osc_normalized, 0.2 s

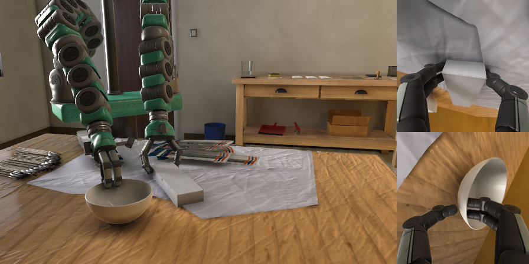R 812 -296 749, 64 -5 -77, 76 -6 64, 13, tips 0 -17 129, 12 12 130, -12 12 131. L 681 -100 723, 41 -16 -90, 15 98 -11, 66, tips 0 45 145, 12 -38 147, -12 -39 147. Camera 1560 -514 1080, -82 51 -24, 53 85 -1

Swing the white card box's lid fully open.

[0.000, 0.001, 0.000, 0.000, 0.000, 0.000, 0.63, 0.000, -0.022, 0.000, 0.000, 0.034, 0.005, 0.000, 0.035, 0.001, 0.000, 0.001, 0.000, 0.000, 0.000, 0.000, 0.19, 0.000, 0.000, 0.000, 0.000, 0.000, 0.000, 0.000, 0.000, 0.000]
